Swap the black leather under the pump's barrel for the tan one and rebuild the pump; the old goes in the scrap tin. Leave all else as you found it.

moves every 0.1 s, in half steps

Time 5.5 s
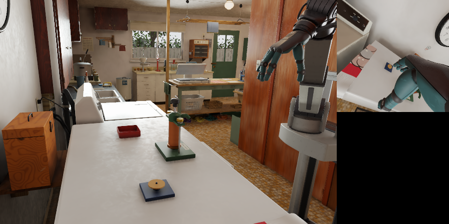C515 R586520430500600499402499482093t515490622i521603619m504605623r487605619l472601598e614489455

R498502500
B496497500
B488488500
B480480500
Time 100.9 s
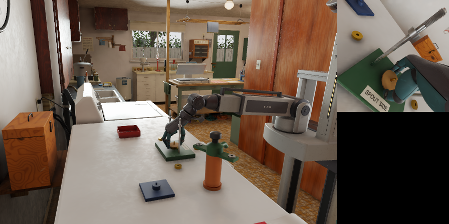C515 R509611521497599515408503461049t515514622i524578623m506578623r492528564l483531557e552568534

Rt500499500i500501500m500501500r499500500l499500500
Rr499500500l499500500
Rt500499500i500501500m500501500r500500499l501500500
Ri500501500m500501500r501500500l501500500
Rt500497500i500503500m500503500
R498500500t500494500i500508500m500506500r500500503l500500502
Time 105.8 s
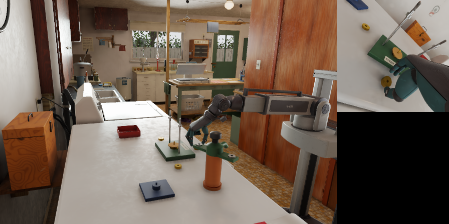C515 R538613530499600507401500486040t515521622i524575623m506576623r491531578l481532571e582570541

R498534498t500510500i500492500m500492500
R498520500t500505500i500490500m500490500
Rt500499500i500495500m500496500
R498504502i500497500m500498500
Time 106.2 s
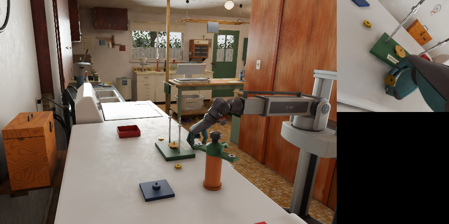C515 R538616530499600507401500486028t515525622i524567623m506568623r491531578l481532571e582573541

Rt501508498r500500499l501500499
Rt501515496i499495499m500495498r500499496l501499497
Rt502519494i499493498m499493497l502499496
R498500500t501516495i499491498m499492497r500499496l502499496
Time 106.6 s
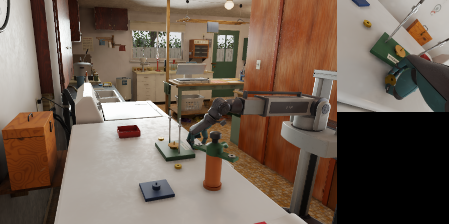C515 R538617530499600507401500486023t515529621i524566623m506568622r492530575l482531567e582573541

R498488500i499491498m499491497r500499496l502500496
R496472500i499491498m500491497r500499496l502500496
R492460503500498500500r500499496l501499496
R484454501500494500500r500499496l501499496
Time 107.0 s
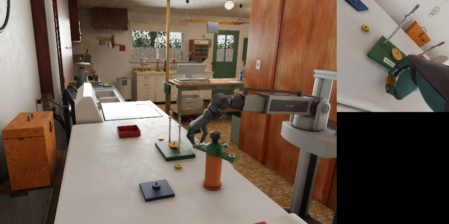C515 R538611530499600507401500485023t515528622i524565623m506567622r492529572l484531563e581569541

R459454493500488500500
R436456483500484500500r500499496l500500497
R421462471500482500500
R416466461500480500500r500499496
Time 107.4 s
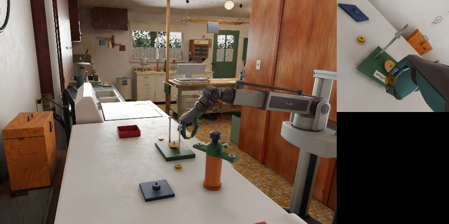C515 R527601526498600508403500475023t515528622i524565623m506567622r492528568l483530559e569561540

R420478461498480500500
R427490470498484500500r500500497l500501499
R445506489498488500500
R464518503
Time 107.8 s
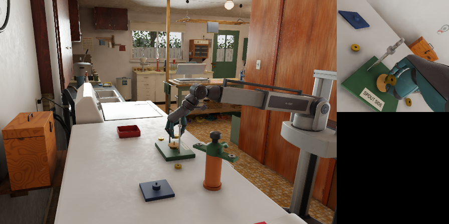C515 R511599520498600507407500463023t515528622i524565623m506567622r492528565l483531557e553558537

R483516507500498502500r500501498
hold
hold
hold
hold
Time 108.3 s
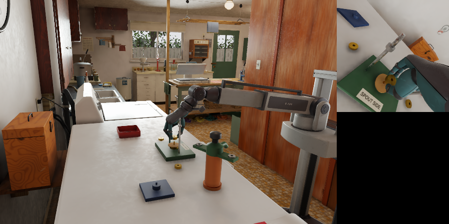C515 R510600521497600507407500462023t515528622i524565623m506567622r492529565l483531557e552560537

hold
hold
R500516498
R500528496
R500536498
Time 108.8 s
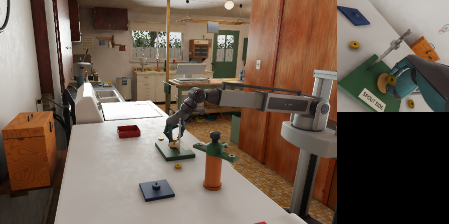C515 R510604520497600507407500462023t515528622i524565623m506567622r492529565l483531557e552562537

R498536500
R498524500
R498510500
hold
hold
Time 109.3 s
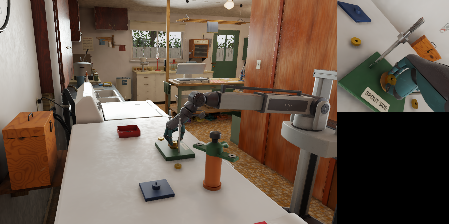C515 R510607520497600507407500462023t515528622i524565623m506567622r492529565l483531557e552566537

R498504502500498498500t501508498i499496499m500496499
Rt501500500i500501500m500501500r500500499
Rt500499500r500500501
Rr499500500
Rt500499500i500501500m500501500r500500499
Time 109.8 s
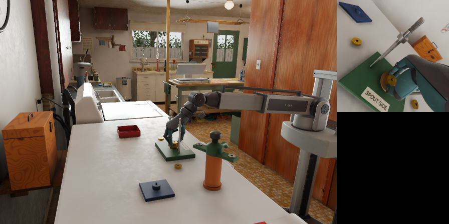C515 R510607520497600507408500461026t515527622i524567623m506569623r492529565l483531557e552566537

R496500500t500499500r500500499
R496482500t500494500i500506500m500505500r501500500
R498458500496502500500t500491500i500509500m500508500r500500503l500500502
R500428496490506503500t500493500m500506500r499501509l500500509
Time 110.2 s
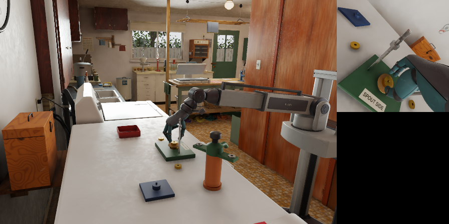C515 R510601520497600505407499462039t515520622i524574623m506575623r493529567l483531558e552562537

R501410490482510504500l500500506
R504406482476514502500r499501506l499501509
R508412477470518503500r500501503
R512426473468520505500r500501503l500501506
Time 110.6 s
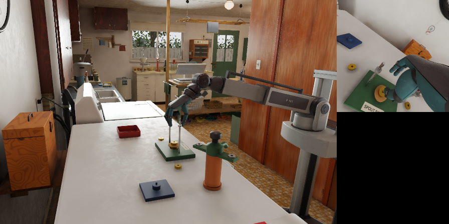C515 R512581515494599487404491474043t515518622i524576623m506576623r492530575l482531567e555548538

R514434471466522505500r500501503
R518444470466522505500
R522454470468520505500
R527462468468520505500l500501501
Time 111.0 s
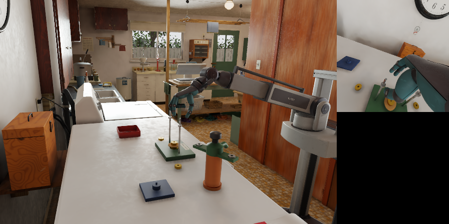C515 R516570509488594468402484490044t515518622i524576623m506576623r492531578l482532570e563541537

R533470465468520505500
R547486460466520505500
R560506455468520505500
R572530450470518503500
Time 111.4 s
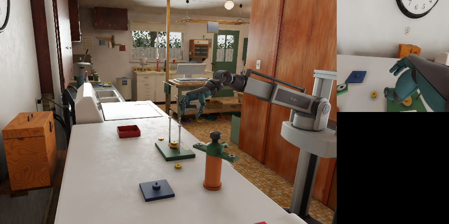C515 R528567498477582447403480512044t515518622i524576623m506576623r492531578l482532570e578544533

R576550451472516502500
R574564448472516504500
R568566446470518505500
R558562445470520503500
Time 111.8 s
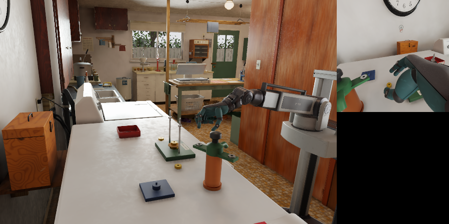C515 R543579486467568435406482528044t515518622i524576623m506576623r492531578l482532570e597559526

R550556446468520503500
R538548447468520505500
R532544447466520505500
R526540446466520503500
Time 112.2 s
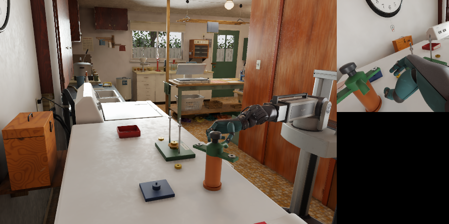C515 R550587475456553427411486544044t515518622i524576623m506576623r492531578l482532570e610574516

R522538446468520503500
R515536445468520503500
R509534445468520505500
R498530452474516504500
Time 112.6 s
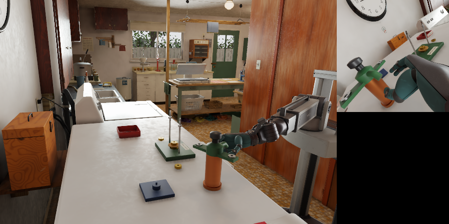C515 R554595462443532424420497559044t515518622i524576623m506576623r492531578l482532570e616585502

R493526460480512504500
R492516479488506501500
hold
hold
R498502500
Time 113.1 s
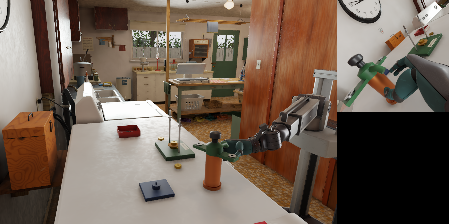C515 R553597458440526425422500563044t515518622i524576623m506576623r492531578l482532570e616590496

hold
Rt500498501i499504501m500502501r500500501
Rt500489502i499513500m500509502r499503514l500501505
Rt500479501i498521497m499519501r497521534l496512524
Rt500476499i498522495m498524499r495555541l491538534
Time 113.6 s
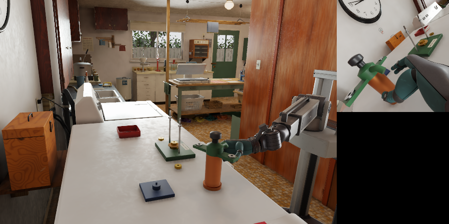C515 R553597458440526425422500563072t514504624i523593622m506589624r489541603l481538585e616590496

Rt501482498i498515496m498520498r497566527l490562523
Rr499553508l492554507
Rr501525498l498530497
Rt500499500r500510498l501511495
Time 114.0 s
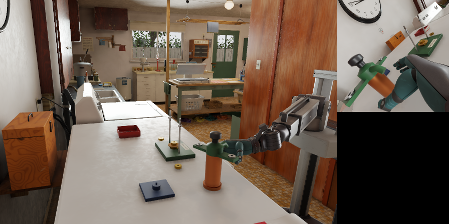C515 R553597458440526425422500563093t515490622i521604619m504605623r488602620l471596601e616590496

R496502500t500503500i500499500m500497500r500501499l501501499
R492502495t500506500i500495501m500493500r500496499l501497501
R485504487t500510500i500493502m500490500r500492499l500493503
R481504484t500511500i500491503m500489500r500490500l500496502
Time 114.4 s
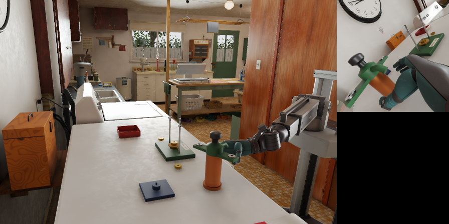C515 R551597456440526425422500563084t515498622i521598620m504597623r488597619l472593603e614590495

R481502484t500511500i500490503m500489500r500489500l500497502
R483502483t500505500i500490502m500494500r500495500l500496502
R483502483t500503500i500497500m500495500r500496500l500499501
R483502483t500502500i500497500m500498500r500498500l500498501
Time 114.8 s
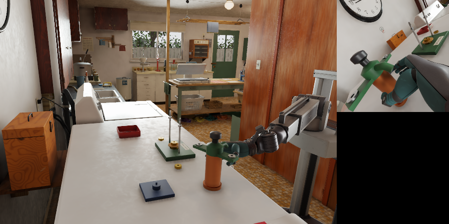C515 R548597452440526425422500563068t516506622i521589622m504588623r488590619l472590604e611590491

R483502483
R482504481i500496501m500499500
R484504481t499501500i500499500r500499500
R485502483
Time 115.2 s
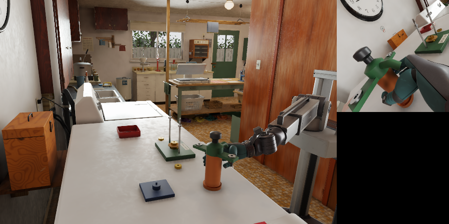C515 R544597448440526425422500563064t515508622i521586623m504587623r488588619l472589604e608591487

R485502485i500501500
R489502491
hold
Rt500501500i500497500m500498500r500499500l501498500
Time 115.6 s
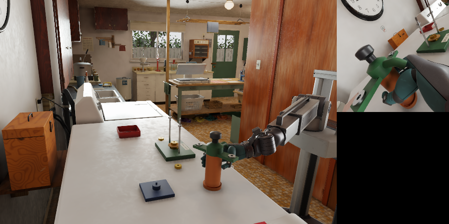C515 R543597446440526425422500563064t515508622i521587623m504587623r488588619l472589604e606591485

Rt500505500i500496500m500495500r500495500l501496501
Ri500496500l500497501
Ri500496500m500495500r500495500l500501500
Rt500502500i500496500m500495500r500495500l500499500
Rt500502500i500496500r500495500l500497501
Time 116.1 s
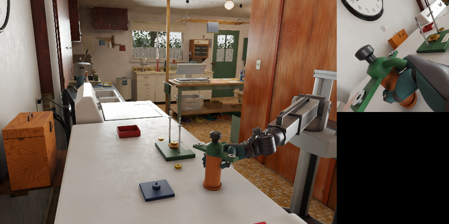C515 R543597446440526425422500563054t515512622i521581623m504581623r488582620l472586605e606591485

Rt500499500i500496500m500501500r500495500l500497501
Rt501509499i500496500m500498500r500499500l500497501
Rt503531492i499485498m500491498r500496500l500494501
Rt505549480i499473495m500484496r500493499
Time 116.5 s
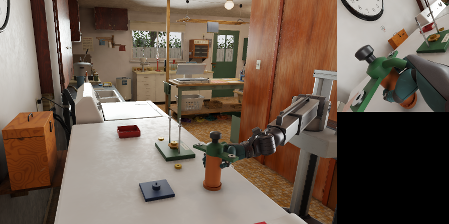C515 R543597446440526425422500563051t515514622i521580623m504580623r488580620l472581606e606591485

Rt506551477i499470494m500483496r500491499
Rt506552475i500468493m500481495
Rl500497501
hold
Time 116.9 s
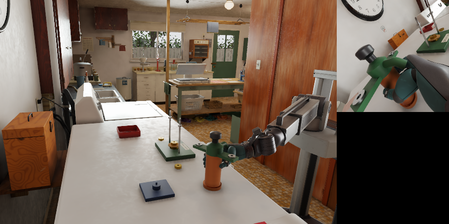C515 R543597446440526425422500563048t516516622i522579623m504580623r487580620l472576607e606591485

hold
hold
hold
R498488500498502494500
R496472502497506488500
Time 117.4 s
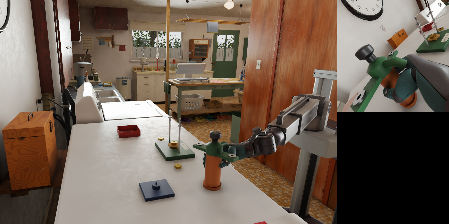C515 R543597446439526425422502563048t514516622i522579623m504580623r487580620l472575608e606590484

R495460510497508486500
R494456525497508490500t510552473r501492499l501497500
R488460553498512494500
R483458582498516496500
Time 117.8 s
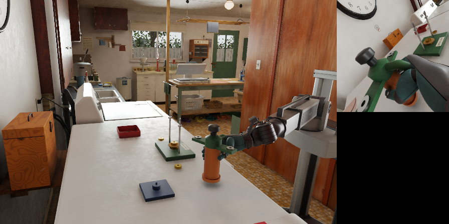C515 R541589452436530429428509568048t510516622i522577623m503580623r487582620l472575607e605581486

R480464598500518498500r501492499l500499500
R478468600500520500500
R478472600500520500500
R476472600500520500500
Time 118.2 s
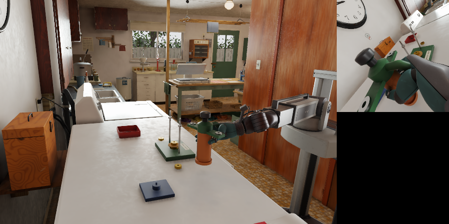C515 R537584471428530437436510577048t508516622i522577623m503580623r487582620l472577607e603575499

R477474602502520500500
R474476601502518500500
R472480601500518500500
R468482601500518500500
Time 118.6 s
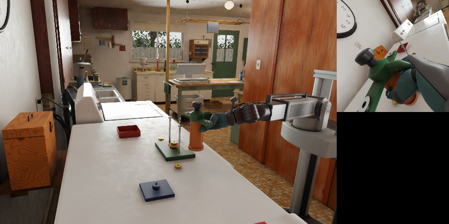C515 R531579495420530449449510585047t508517622i522577623m503580623r487583620l472577607e600572511

R466486601500518500500
R464490599500516500500
R459494584500514500500
R453496562500510500500
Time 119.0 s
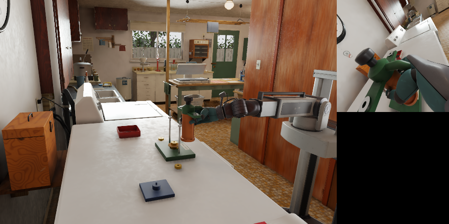C515 R525578514415530457458510590047t508517622i522577623m503580623r487583620l472577607e594570523

R447498537500506500500
R445498517
R448498504
R456498504
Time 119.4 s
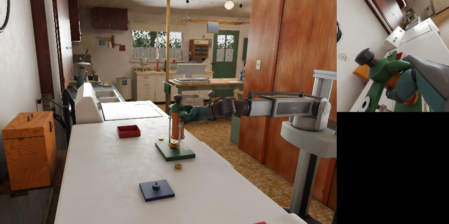C515 R514578521413530460461510592047t508517622i522577623m503580623r487583620l472577607e583571526

R474496502
hold
hold
hold
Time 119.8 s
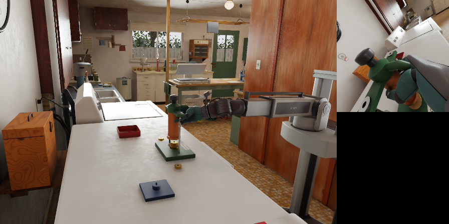C515 R509578521413530460461510592047t508517622i522577623m503580623r487583620l472577607e580571526

hold
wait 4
R500498502500502498500
R502502502
R504506500498504500500
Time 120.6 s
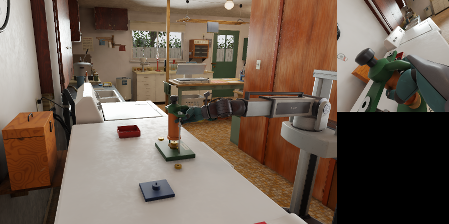C515 R509579521413530461462510592047t508517622i522577623m503580623r487583620l472577607e580571525

R504506500
R502502500498502500500
R500500502
R500502502
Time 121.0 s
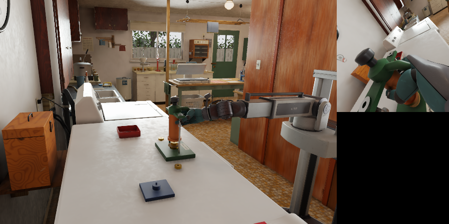C515 R510580521412529462464511592047t508517622i522577623m503580623r487583620l472577607e581573524

R500506502
R500508502
R498508502
R498508502
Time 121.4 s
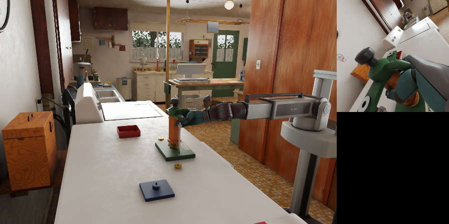C515 R510583521412529462463511592047t509517622i522577623m503580623r487583620l472577607e581575524

R500508502
R500510500
R498510500
R498510502
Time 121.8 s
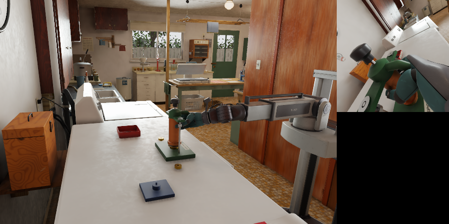C515 R510585521412529462464511592047t509517622i522577623m503580623r487583620l472577607e581577524

R498508502
R500508502
R500508502
R500510502
